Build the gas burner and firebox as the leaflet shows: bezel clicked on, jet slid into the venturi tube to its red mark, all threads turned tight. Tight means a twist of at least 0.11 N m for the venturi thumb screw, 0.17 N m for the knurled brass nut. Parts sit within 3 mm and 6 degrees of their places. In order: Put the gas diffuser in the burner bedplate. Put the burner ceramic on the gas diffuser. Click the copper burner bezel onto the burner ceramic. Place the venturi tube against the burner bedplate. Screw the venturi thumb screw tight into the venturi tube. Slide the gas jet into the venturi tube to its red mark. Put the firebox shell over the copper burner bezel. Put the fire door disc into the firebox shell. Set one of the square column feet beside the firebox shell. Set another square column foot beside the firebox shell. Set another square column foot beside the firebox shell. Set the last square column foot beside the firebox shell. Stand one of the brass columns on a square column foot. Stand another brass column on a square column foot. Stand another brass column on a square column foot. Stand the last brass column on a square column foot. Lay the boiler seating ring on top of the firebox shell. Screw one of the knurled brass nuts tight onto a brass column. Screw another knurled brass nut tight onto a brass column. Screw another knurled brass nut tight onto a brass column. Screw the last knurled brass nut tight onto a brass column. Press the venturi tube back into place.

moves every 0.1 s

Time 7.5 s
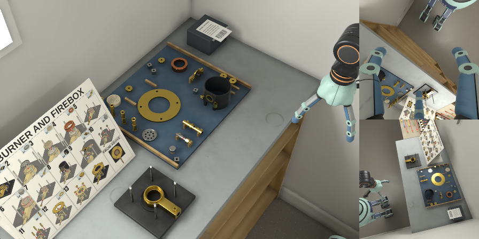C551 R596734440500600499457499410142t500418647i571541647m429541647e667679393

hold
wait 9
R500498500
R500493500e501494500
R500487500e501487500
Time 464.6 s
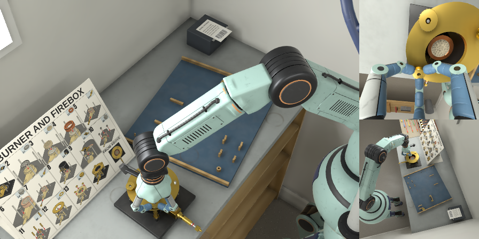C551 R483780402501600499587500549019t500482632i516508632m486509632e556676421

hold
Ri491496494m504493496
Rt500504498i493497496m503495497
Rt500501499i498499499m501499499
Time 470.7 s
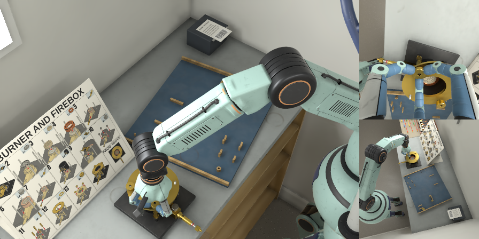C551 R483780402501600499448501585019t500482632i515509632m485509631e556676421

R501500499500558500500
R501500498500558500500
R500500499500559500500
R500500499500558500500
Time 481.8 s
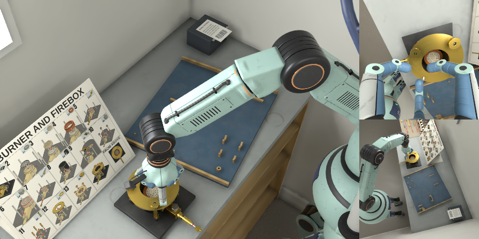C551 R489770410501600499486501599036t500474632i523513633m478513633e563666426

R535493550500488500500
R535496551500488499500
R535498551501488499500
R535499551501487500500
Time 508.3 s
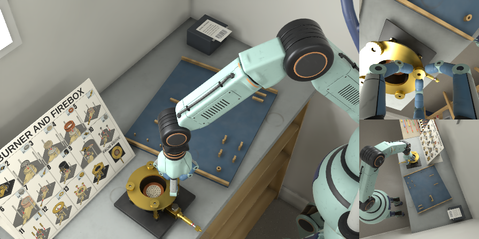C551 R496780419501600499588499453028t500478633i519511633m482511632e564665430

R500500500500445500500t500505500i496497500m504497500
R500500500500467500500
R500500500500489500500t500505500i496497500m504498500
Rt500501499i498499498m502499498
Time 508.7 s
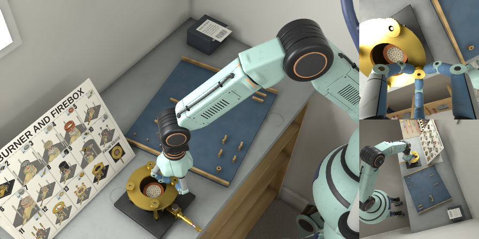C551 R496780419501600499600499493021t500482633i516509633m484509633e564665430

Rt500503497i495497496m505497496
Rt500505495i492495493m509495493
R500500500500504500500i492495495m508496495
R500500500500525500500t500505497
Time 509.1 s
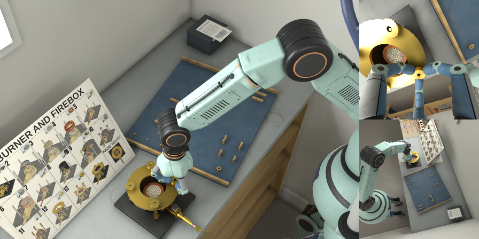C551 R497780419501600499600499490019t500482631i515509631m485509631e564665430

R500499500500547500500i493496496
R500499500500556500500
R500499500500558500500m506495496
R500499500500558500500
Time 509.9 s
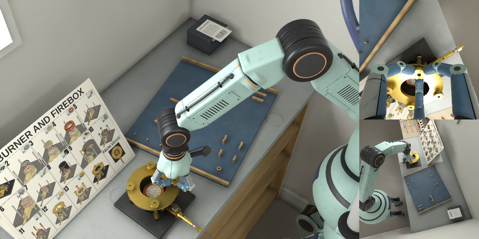C551 R496780419501600499468500405019t500482631i515509632m485509631e564665430

R501500500500558500500
R501500500500558500500
R501499500500558500500
R501499500500559500500
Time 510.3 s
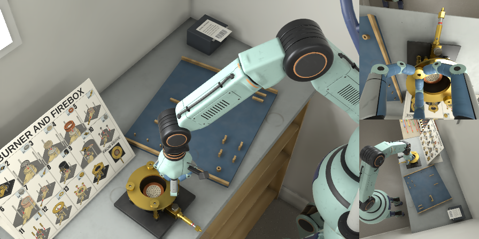C551 R496780419501600500406500465019t500482631i515509632m485509632e564665430

R501500500500558500500
R501500500500559500500
R501499500499559500500
R501500500499559500500
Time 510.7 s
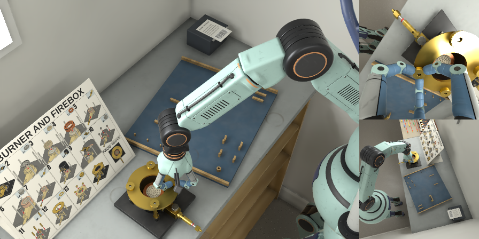C551 R496780419501600499409501542019t500483631i515509632m485509632e564665430

R501500500500557499500
R501499500500558499500
R501500500500558500500t500504498m506494496
R501500500500558500500
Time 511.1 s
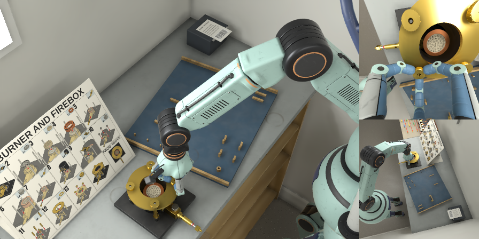C551 R496780419501600499485501599019t500482632i515509632m485509631e564665430

R500499500500558500500
R500500499501558500500
R500500499501559500500
R500500500500559500500
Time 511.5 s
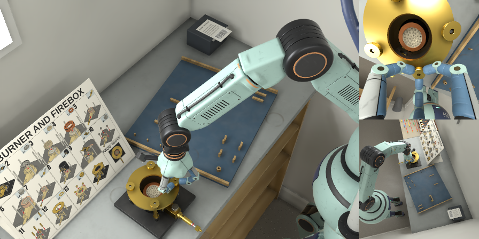C551 R497780419501600500568500573019t500482632i515509632m485509632e564665430

R500500500500554500500
R500500500500533500500
hold
hold
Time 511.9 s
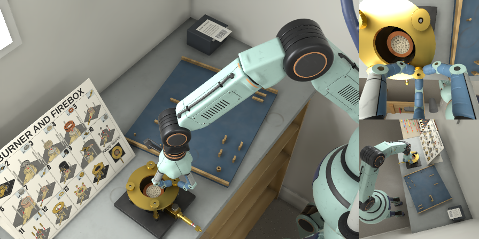C551 R497780419501600499592500540020t500481632i516509632m485509632e564665430

R500500500500500500500
Rt500504498i495497497m504496497
Rt500501499i498499499m502498499
Rt500499500i501501500m499500500
Rt500497500i503502500m497502500
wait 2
R500500500500496500500
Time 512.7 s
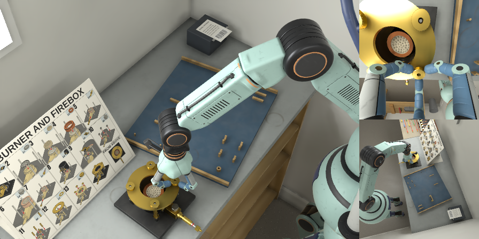C551 R497780419501600499591500541026t500479632i518510632m482510632e564665430

R500500500500475500500
R500500500500453500500t500499501m499501501
R500500500500444500500i501501501
R500500500500443500500
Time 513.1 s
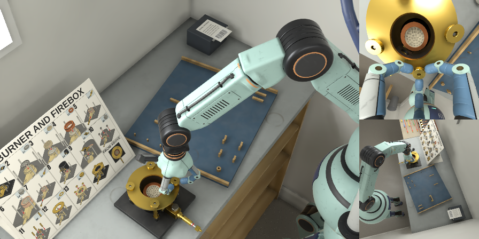C551 R497780419501600499544500590028t500478633i519511632m481511633e564665430

R500500500500442500500
R500500500500442500500
R500500500500442500500
R500500500499442500500
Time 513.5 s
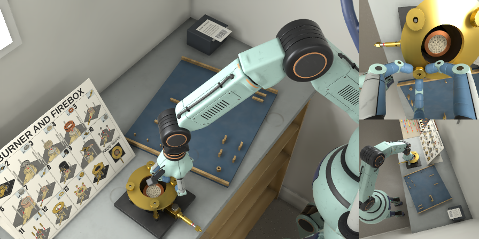C551 R497780419501600500457501590028t500478633i519511633m481511633e564665430

R500500500499442500500
R500500500500442501500
R500500500500441501500
R500500500500442500500
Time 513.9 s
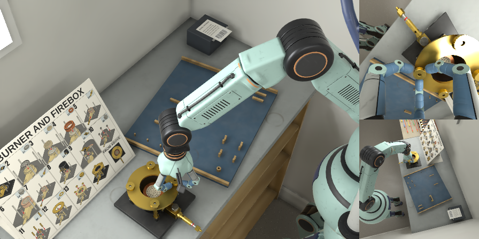C551 R497780419500600499403501523028t500478633i519511633m481511633e564665430

R500500500500442500500
R500500500500443500500
R500500500500442500500
R500500500500442500500
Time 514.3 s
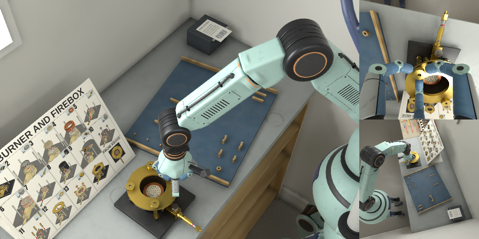C551 R497780419501600499414500449028t500478633i519511633m481511633e564665430

R500500500500442500500
R500500500500441500500
R500500500500442501500
R500500500500441501500
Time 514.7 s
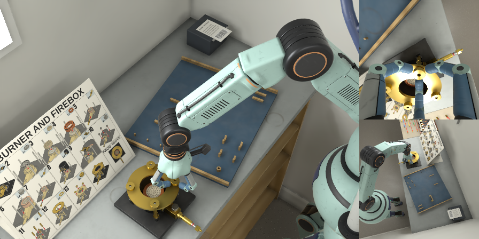C551 R497780419501600499486499401028t500478633i519511633m481511633e564665430

R500500500500441500500
R500500500500442500500
R500500500500442500500
R500500500500442501500
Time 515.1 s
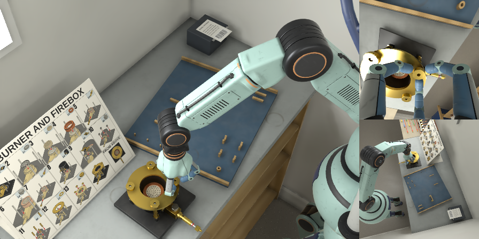C551 R497780419501600499576498435028t500478633i519511633m481511633e564665430

R500500500500442501500
R500499500500446500500t500506500i496497500m504497500
R500500500500466500500
Ri495497500m504497500
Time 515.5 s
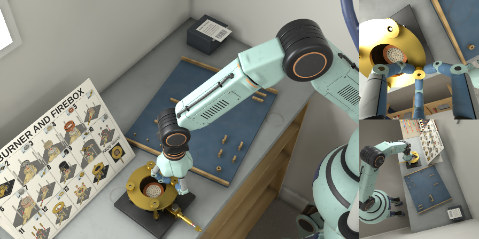C551 R496780419501600499600499492021t500482633i516509633m484509633e564665430

Rt500500498i498499498m502499498
R501500500500500500500t500503497i496498496m505497496
Rt500506496i493496494m508496494
R500500500500504500500t500504498i496498497m505498497
R500499500500525500500
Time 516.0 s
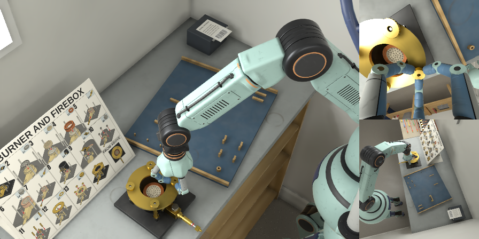C551 R496780419501600499600499490020t500482632i515508631m485509632e564665430

R500499500500547500500
R500499500500557500500t500503498m504497497
R500499500500558500500t500504497i494498496m505496496
R500500500500558500500m506495495
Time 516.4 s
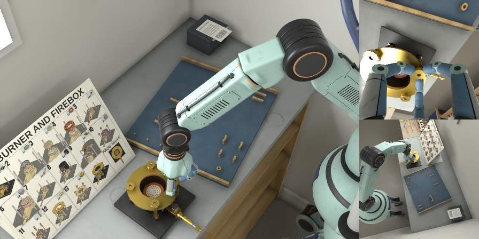C551 R496780419501600499563499423020t500482632i516508632m485509632e564665430

R500499500500558499500t500505497i493497496
R500499500500558499500
R500499500500558500500
R500499500500558500500t500504498m506495496
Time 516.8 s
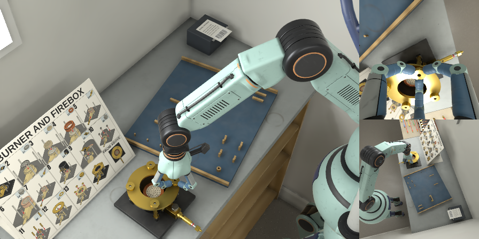C551 R496780419501600499480499402019t500482631i516508631m485509631e564665430

R500499500500559500500
R500499500500558500500
R500499500500558499500
R500499500500558499500
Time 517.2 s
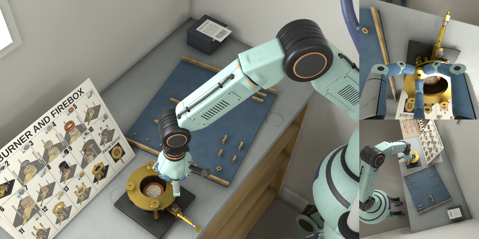C551 R496780419501600500411501454019t500482632i516508631m485509631e564665430

R500499500500559500500
R501499500500558500500
R501499500500557500500
R500500500500559500500
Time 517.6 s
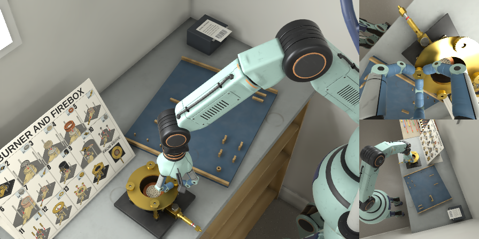C551 R496780419501600500409501541019t500482632i516508632m485509632e564665430

R501500500500558500500i493498496m506494495
R501499500500558500500
R501499500500558500500
R501499500500559500500
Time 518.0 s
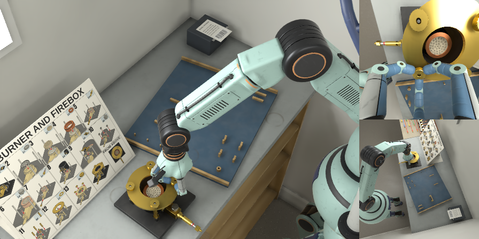C551 R496780419501600499474501597019t500482632i515508631m485509631e564665430

R501500500500559500500
R501500500500559500500
R501499500500558500500
R501499500500557500500
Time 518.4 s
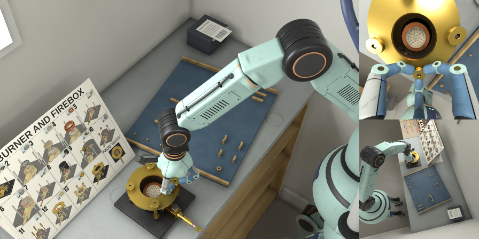C551 R496780419501600499559501581019t500482632i515508631m485508631e564665430

R501500500500555499500
R501500500500535499500
hold
R501499500501501500500
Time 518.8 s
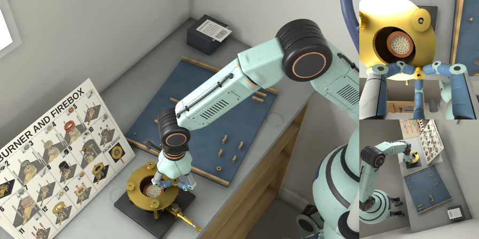C551 R496780419501600499592500540019t500482632i515508631m485508631e564665430

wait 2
Rt500504498i495499497m504496497
Rt500501499i498499499m502499499
Rt500499500i501500500m499501500
Rt500497500i502502500m498501500
R500500499
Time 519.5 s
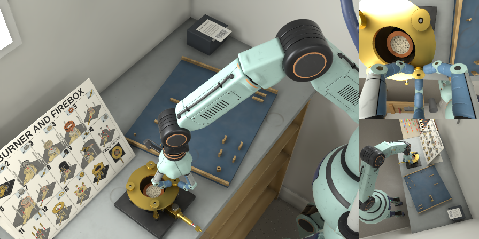C551 R497780419501600499592499540023t500480632i517508632m483509632e564665430

hold
R500500500500496500500i501500500
R500500500500475500500
R500500500500453500500
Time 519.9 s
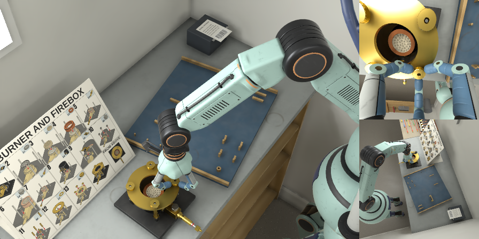C551 R497780419501600500588499548025t500479632i518510632m483509632e564665430

R500500500500444500500i501501500m499501500
R500500500499443500500i501501501m499501501
R500500500499442500500
R500500501500442501500
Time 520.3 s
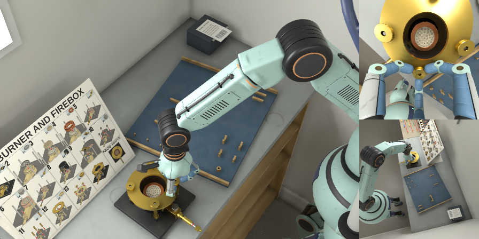C551 R497780419501600499512501599027t500479632i519510632m482510632e564665430

R500500500500441501500m499501500
R500500500500442500500i500501500
R499500500500443500500
R500500500500443500500
